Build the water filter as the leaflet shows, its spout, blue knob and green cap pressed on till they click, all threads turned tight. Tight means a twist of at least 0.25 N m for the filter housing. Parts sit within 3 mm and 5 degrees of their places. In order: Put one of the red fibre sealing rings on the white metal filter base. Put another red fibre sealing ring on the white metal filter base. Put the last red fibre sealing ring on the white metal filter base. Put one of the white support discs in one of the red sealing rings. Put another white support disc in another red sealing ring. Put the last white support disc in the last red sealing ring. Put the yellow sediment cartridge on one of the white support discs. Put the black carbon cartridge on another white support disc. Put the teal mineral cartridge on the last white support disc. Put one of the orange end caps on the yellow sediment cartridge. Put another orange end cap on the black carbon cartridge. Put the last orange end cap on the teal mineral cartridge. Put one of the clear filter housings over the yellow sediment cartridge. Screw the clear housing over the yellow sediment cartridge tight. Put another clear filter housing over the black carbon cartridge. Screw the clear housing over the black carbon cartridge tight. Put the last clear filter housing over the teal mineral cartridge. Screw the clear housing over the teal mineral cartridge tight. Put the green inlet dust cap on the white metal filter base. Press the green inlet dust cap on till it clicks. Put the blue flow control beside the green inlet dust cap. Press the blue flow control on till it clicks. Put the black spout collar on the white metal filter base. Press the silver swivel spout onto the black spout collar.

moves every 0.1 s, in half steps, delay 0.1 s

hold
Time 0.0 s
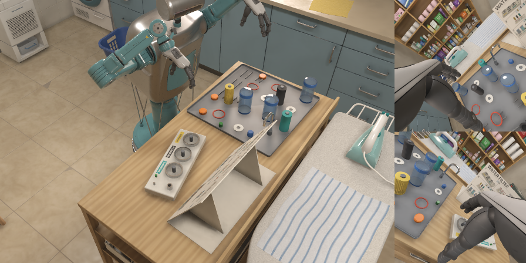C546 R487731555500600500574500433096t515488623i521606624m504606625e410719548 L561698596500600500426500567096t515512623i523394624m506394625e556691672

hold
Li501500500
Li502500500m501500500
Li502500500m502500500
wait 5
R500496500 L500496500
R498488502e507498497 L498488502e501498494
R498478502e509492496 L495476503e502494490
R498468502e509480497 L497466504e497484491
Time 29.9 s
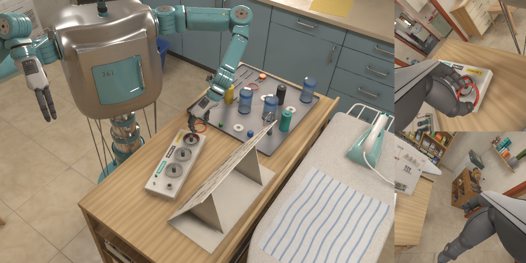C546 R396673452500600500542500409096t515488623i521606624m504606625e331673477 L503762517501600501580499561039t516479624i524426625m507423626e546689592

L444490405498528500500e471500379
L444504406498528500500e462510385
L455524423498524500500e460522405
L472544454500518502500e468534439
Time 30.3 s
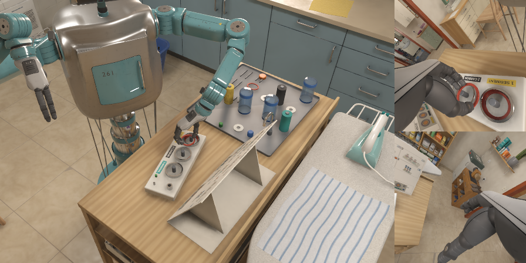C546 R396673452500600500542500409096t515488623i521606624m504606625e331673477 L491760497501600501590499543039t516479624i524426625m507423626e540689566

L489542480498510502500
L497524495498504500500
hold
L500500500
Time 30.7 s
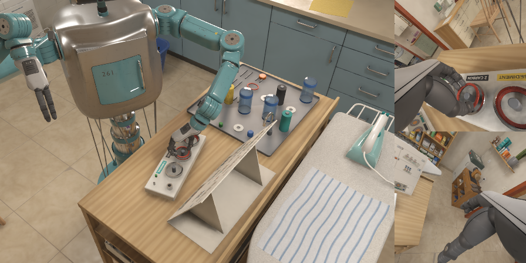C546 R396673452500600500542500409096t515488623i521606624m504606625e331673477 L487767490500600500594500535039t516479624i524426625m507423626e536695558

hold
hold
hold
L504502503
L506504503
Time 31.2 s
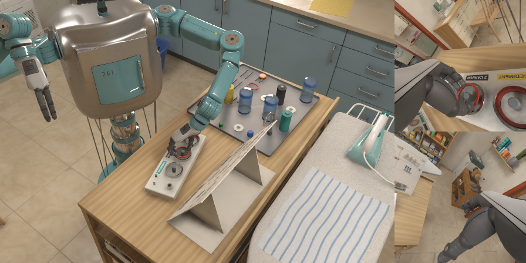C546 R396673452500600500542500409096t515488623i521606624m504606625e330673477 L487767490501600500594500535039t516479624i524426625m507423626e536695558

hold
L502504500
L500506500
L500508500
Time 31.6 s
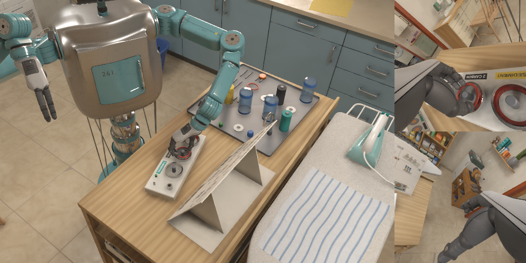C546 R396673452500600500542500409096t515488623i521606624m504606625e330673477 L488768491500600500594500535039t516479624i524426625m507423626e536695558

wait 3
L498500500
hold
L498502500
L498502500498500500500
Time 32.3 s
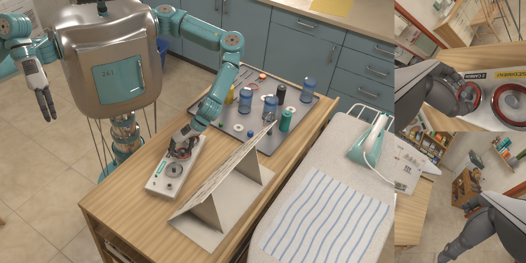C546 R396673452500600500542500409096t515488623i521606624m504606625e330673477 L488769491501600500594499535039t516479624i524426625m507423626e536696558

hold
L500502500
hold
hold
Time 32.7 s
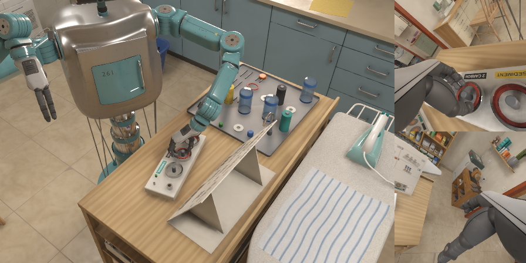C546 R396673452500600500542500409096t515488623i521606624m504606625e330673477 L488769491501600499594500535039t516479624i524426625m507423626e536696558

hold
Lt500491498i499503499m500505498
Lt500499499i500498500m500501499
Lt500507500i500493500m500496500
Lt500510500i500492500m500494500
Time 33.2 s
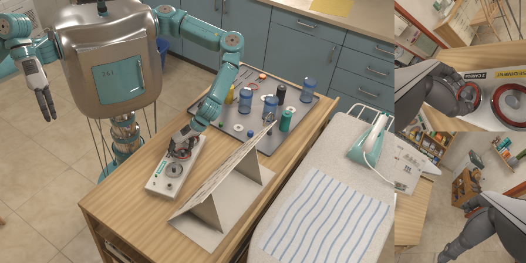C546 R396673452500600500542500409096t515488623i521606624m504606625e330673477 L488769491501600499594500535040t516479624i524426625m507423625e536696558

hold
Li500497500
hold
hold
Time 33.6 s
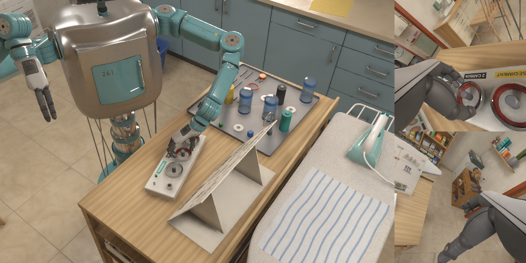C546 R396673452500600500542500409096t515488623i521606624m504606625e330673477 L488769491501600499594500535056t515489624i524418625m507417625e536696558

L500492500
L502478502500496500500
L509466518500488502500
L520460544500478502500
L530466568499470504500e539464588
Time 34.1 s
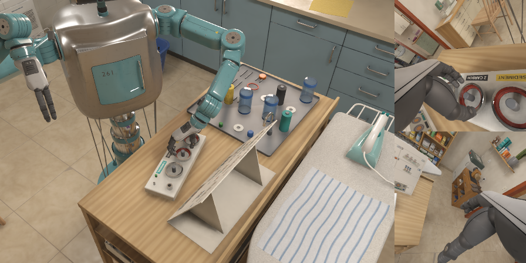C546 R395673452500600500542500409096t515488623i521606624m504606625e330673477 L488765492500600499592500538057t515489624i524418625m507417625e538694561

L536476584497466504500
L537486590499464504500
L538488592499462506500
L540488593499462506500
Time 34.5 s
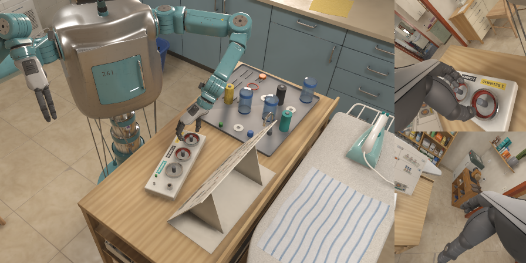C546 R396673452500600500542500409096t515488623i521606624m504606625e330673477 L495760508499600497581503559057t515489624i524418625m507417625e545688582

L542488591499464504500
L544490591501464504500
L547490590501464506500
L549490588501464506500
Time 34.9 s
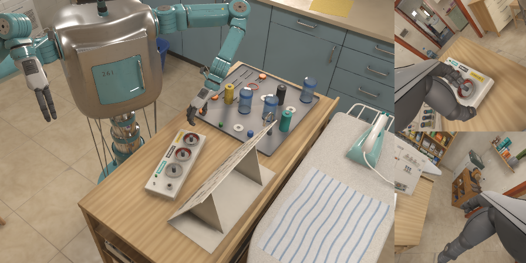C546 R396673452500600500542500409096t515488623i521606624m504606625e330673477 L504757527496600496561506579057t515489624i524418625m507417625e544689612

L551490587501464504500e438518629
L554490585503464505500e427524621
L554488583503462507500
L556488581501462506500
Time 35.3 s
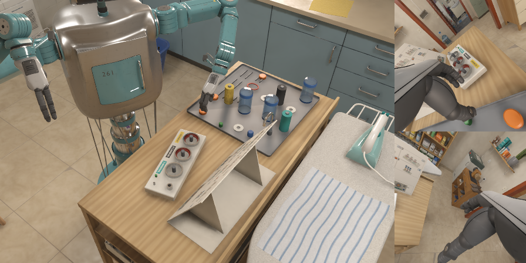C546 R395673452500600500542500409096t515488623i521606624m504606625e331673477 L515755546493600494538508592057t515489624i524418625m507417625e532693639

L560490582501464504500
L563490580503464505500
L565490577503464507500e430506550
L568490575503464507500e438510538
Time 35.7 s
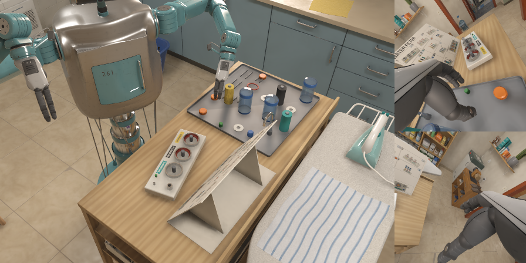C546 R395673452500600500542500409096t515488623i521606624m504606625e330673477 L527752563491599493512508599057t515489624i524418625m507417625e515695656

L570490574503464507500
L572492572503468505500
L576494573502478502500
L578500575502488500500
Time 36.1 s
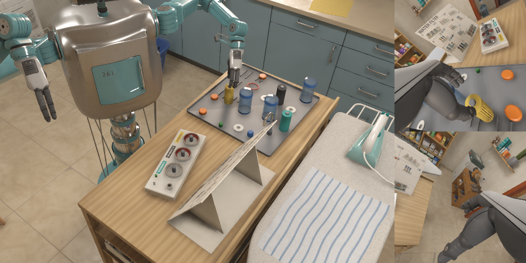C546 R395673452500600500542500409096t515488623i521606624m504606625e331673477 L541750578488599491486507599057t515489624i524418625m507417625e504696663

L580508573e507518495
L581520570
L579534567500500500500
L569552559
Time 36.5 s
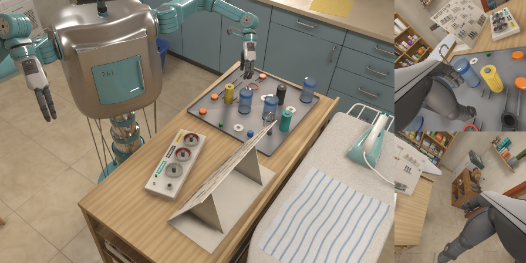C546 R395673452500600500542500409096t515488623i521606624m504606625e331673477 L558752594488599491481506598057t515489624i524418625m507417625e504699662

L555574546
L537582531
L520574516
L507550505
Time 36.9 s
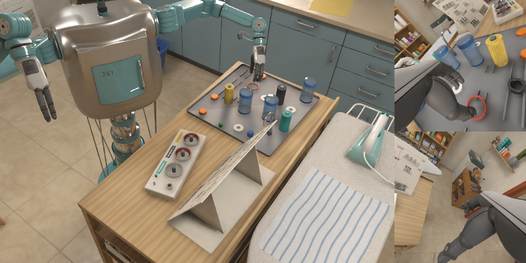C546 R396673452500600500542500409096t515488623i521606624m504606625e330673477 L570766604487599491481507598057t515489624i524418625m507417625e510704658

L502522502
hold
hold
L498514498
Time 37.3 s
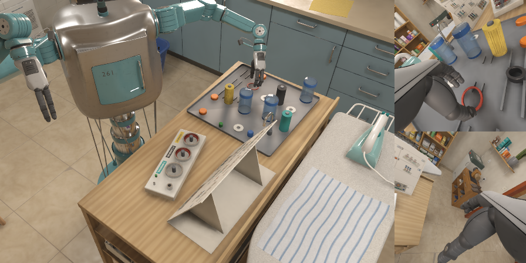C546 R395673452500600500542500409096t515488623i521606624m504606625e331673477 L571772605488599491481506598057t515489624i524418625m507417625e511707656

L497528495
L497530495
L496524497
hold
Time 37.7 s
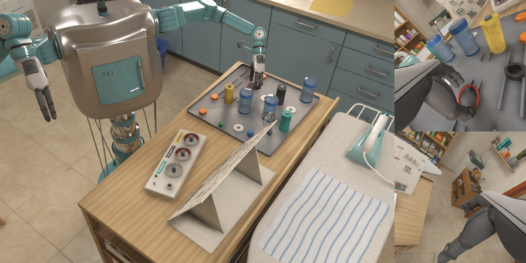C546 R396673452500600500542500409096t515488623i521606624m504606625e331673477 L570777604488599491481506598057t515489624i524418625m507417625e512709655

hold
hold
Lt500493500i500506500m500506500
L500498500t500487500i500511500m500511500
Li500512500m500512500
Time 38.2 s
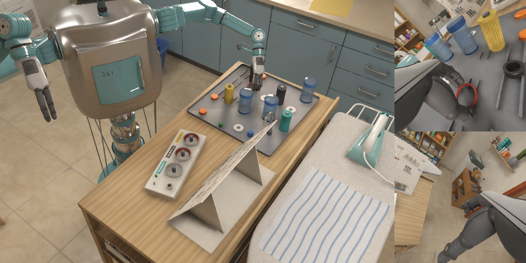C546 R396673452500600500542500409096t515488623i521606624m504606625e331673477 L570778604488599491481506598055t516488624i524419625m507418625e512709655

Lt500497500i500499500m500499500
Lt500494499i499500500m500502499
L500504502t500494499i500499500
Lt500491499i500505500m500506499
Lt501490499
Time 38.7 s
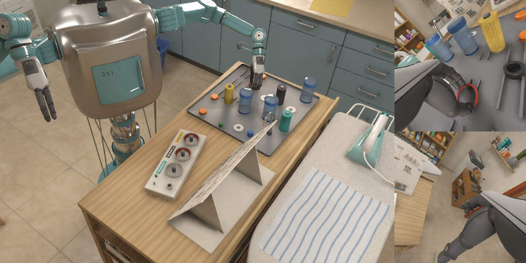C546 R395673452500600500542500409096t515488623i521606624m504606625e331673477 L570777604488599491481506598040t515480624i524426625m507423625e512709655

Lt501489498i500505499m499507498
L500502502t501488498
L498496502i499505499m500508498
L498486500
L498462498t501490498i499504500m500506499
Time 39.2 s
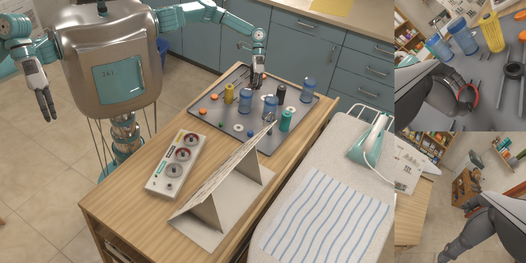C546 R396673452500600500542500409096t515488623i521606624m504606625e331673477 L570777604488599491481506598039t515480624i524427625m506424625e511709655

L497438493502500498500t501492499i500503500m500505499
L489416484502502498500
L479404470500502498500
L466406451500502498500t501491498
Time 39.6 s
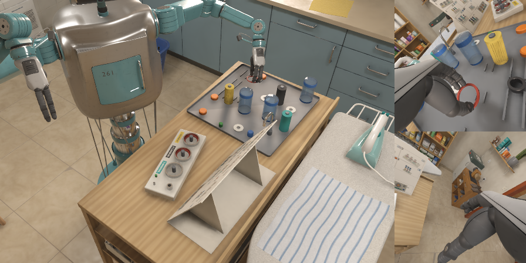C546 R396673452500600500542500409096t515488623i521606624m504606625e331673477 L568763602489599492481505598039t515479625i524427625m506424626e510703658

L457420435t501490498m500506498e490472512
L449438424500502498500t501488498i499504499m500507498e497478504
L444454415500502498500i499505499e504478501
L439470410500502498500e516478493
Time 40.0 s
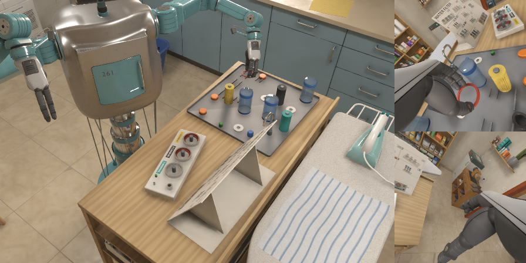C546 R396673452500600500542500409096t515488623i521606624m504606625e331673477 L559747588491599494483505598039t516479624i524427625m506424625e508696661

L436482407500502498500e523482488
L436492405500502498500e534482480
L436500405e544486469
L436506405500502500500e554488459
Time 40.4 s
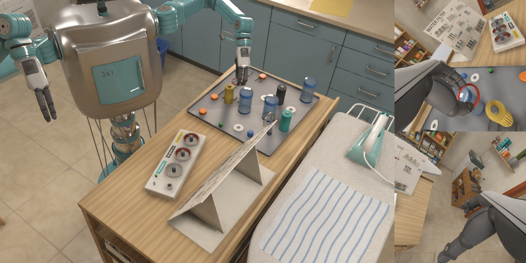C546 R396673452500600500542500409096t515488623i521606624m504606625e331673477 L546744568493600495484504599039t516479625i524427625m506424625e512692658

L436512405500502498500e563490446
L436514405500502498500e566496439
L436518407500502498500
L436520407
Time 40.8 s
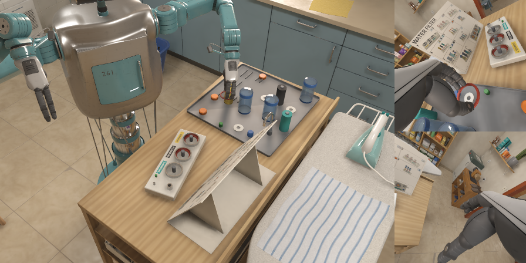C546 R395673452500600500542500409096t515488623i521606624m504606625e330673477 L532746548494600496486503599039t516479625i524427625m506424625e525690648

L438520405500500498500
L438522407500500498500
L438522407500500498500
L438522407500502498500
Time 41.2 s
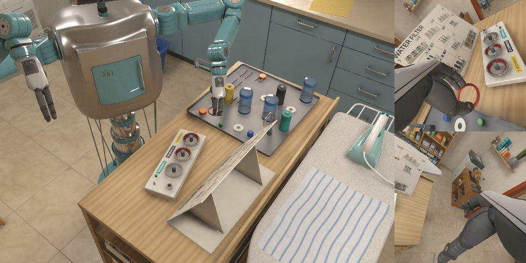C546 R396673452500600500542500409096t515488623i521606624m504606625e331673477 L519751529495600497487502599039t516479625i524427625m506424625e540690626

L436522407500502498500e528504359
L436522407500502498500e514504358
L436520407500502498500e499506360
L436522407500502498500
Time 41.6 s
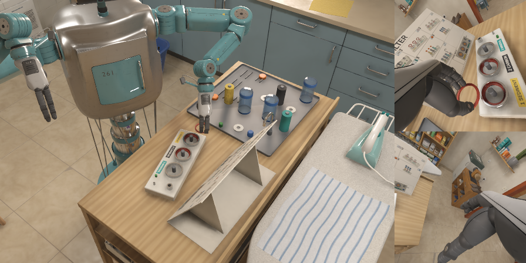C546 R396673452500600500542500409096t515488623i521606624m504606625e331673477 L506756509497600498488501599039t516479625i524427625m506424625e546690596

L438522405500500498500
L438522407500502498500
L436522407500502498500e454514386
L435522409500502498500
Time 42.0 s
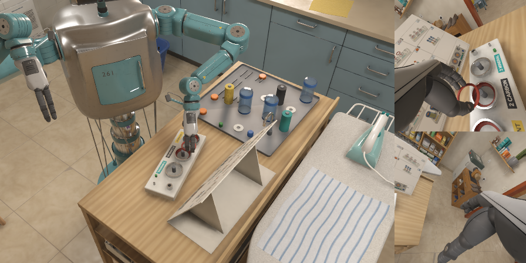C546 R396673452500600500542500409096t515488623i521606624m504606625e331673477 L493760490498600499489500599039t516479625i524427625m506424625e541694569

L439522412500502498500
L452526430500502498500
L468528452
L484518475
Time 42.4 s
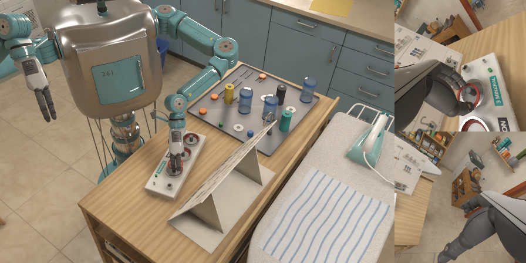C546 R395673452500600500542500409096t515488623i521606624m504606625e330673477 L481766473500600501490499600039t516479625i524427625m506424625e530697549

Lt500490498i499504499m500506499
Lt500492498i499503499m500505499
hold
hold
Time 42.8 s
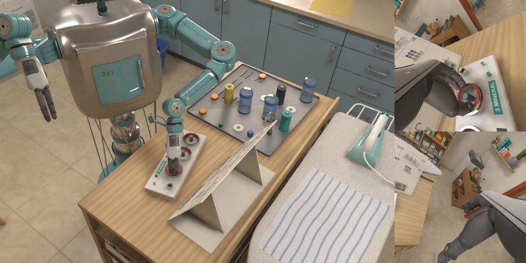C546 R396673452500600500542500409096t515488623i521606624m504606625e330673477 L480767471500600500490500600039t515480624i524427625m506424626e527699546

L502504500
L504508501t500495499i500500501m500505499
L504510501t500496500i500498501m500504499
L502508500
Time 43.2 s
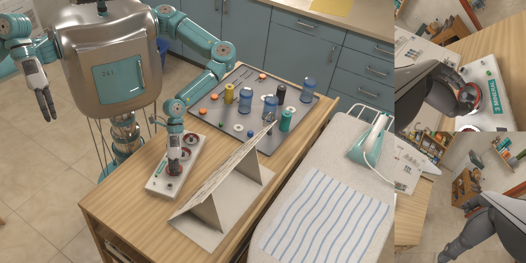C546 R396673452500600500542500409096t515488623i521606624m504606625e330673477 L480768471500600500490500600038t516479624i523429625m507423626e527700547

hold
L500502500
hold
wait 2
Lt500498499i500499500m500503499
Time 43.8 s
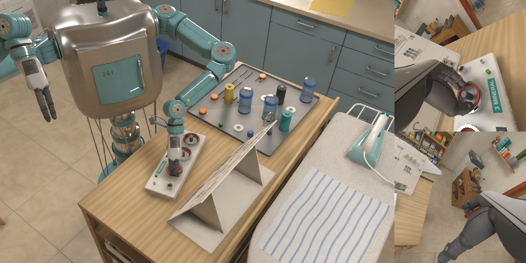C546 R396673452500600500542500409096t515488623i521606624m504606625e330673477 L480769471500600500490500600038t516479625i523428625m507423626e527700547

Lt500503500i501495500m500499499
Lt500508500i501491500m500495500
Lt500510500i500491500m500493500
Li500494500m500495500
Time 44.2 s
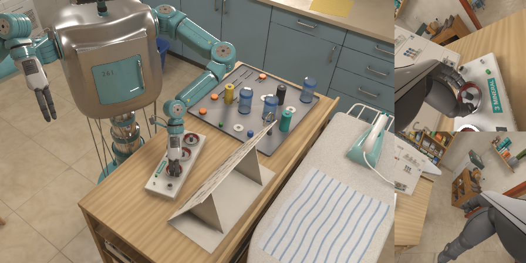C546 R396673452500600500542500409096t515488623i521606624m504606625e330673477 L480769471500600500490500600047t515483624i524421626m507421625e527700547

hold
hold
hold
L500496500
L500488500
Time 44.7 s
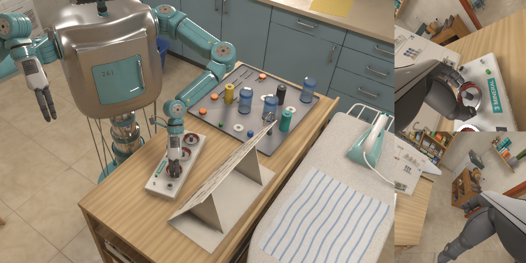C546 R396673452500600500542500409096t515488623i521606624m504606625e330673477 L480769471500600500490500600056t515489624i524417625m507417625e527700547

L500486500
Le501488496
hold
hold
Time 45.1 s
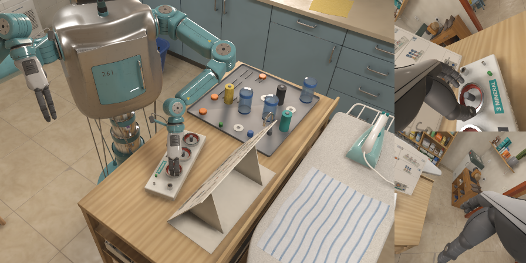C546 R395673452500600500542500409096t515488623i521606624m504606625e331673477 L480767471500600500490500600056t515489624i524417625m507417625e527699547

hold
hold
Lt500503501i499496501m499505499
Lt500510501i497489501m498518489
Lt500517500i494482499m499532472
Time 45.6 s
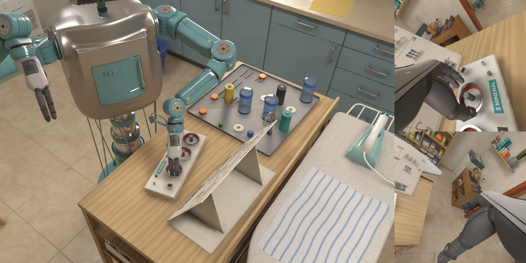C546 R396673452500600500542500409096t515488623i521606624m504606625e331673477 L480767471500600500490500600058t515491625i523415626m506420624e527698546

Lt500519498i494482497m500532460
Lt500514498i495488497m503519462
Lm502507477
Lm500501491
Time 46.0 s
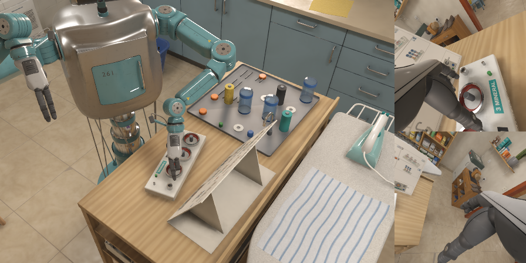C546 R396673452500600500542500409096t515488623i521606624m504606625e331673477 L480767471500600500490500600071t515511623i517395624m506456580e527698546

Lm500501497
Li499500500
L500498500t500494502i499506502
L504488503500498500500t500489501i500514502
L507476505500494500500t500485500i500517497
L526480525500482500500i500513495
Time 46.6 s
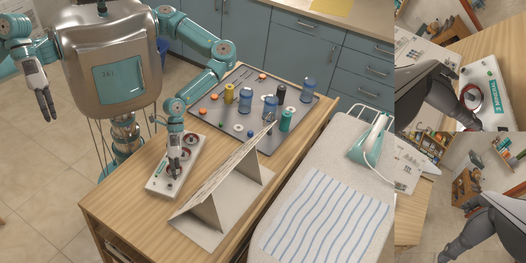C546 R396673452500600500542500409096t515488623i521606624m504606625e331673477 L480766471500600500490500599063t515507624i515401625m506457575e528698547

L550494548500466500500t500491494i500510487
L567508565502454500500t500490488i501510485
L575512570502448500500t500489484i500504492e532504550
L577512571500448498500t499495491i500503495e531500552
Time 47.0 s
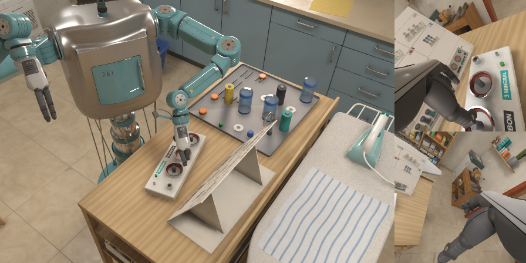C546 R396673452500600500542500409096t515488623i521606624m504606625e331673477 L490764480500600500469500595038t516492619i516420613m506457575e533698554

L576514573500448498500t500496493
L574516572502448500500t500499501i500502499m500500499
L575514570502448500500t500501500i500500499m500499500
L577514571502448498500t500500499
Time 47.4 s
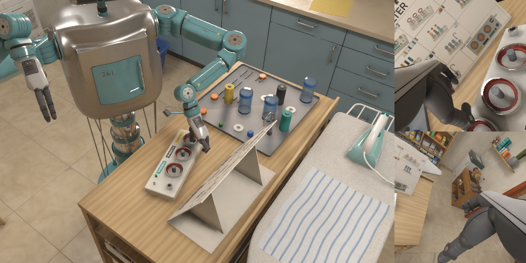C546 R395673452500600500542500409096t515488623i521606624m504606625e331673477 L506767495499600500435500576030t516484608i516423608m506457574e539699565

L577514571500448498500t500496498i500503499m500500499e517500552
L575514570500448500500t500500499i500501500m500501500e515496552
L575512570500448500500t500499500i500502500e513496551
L576514573502448498500t500500499i500499500m500500501
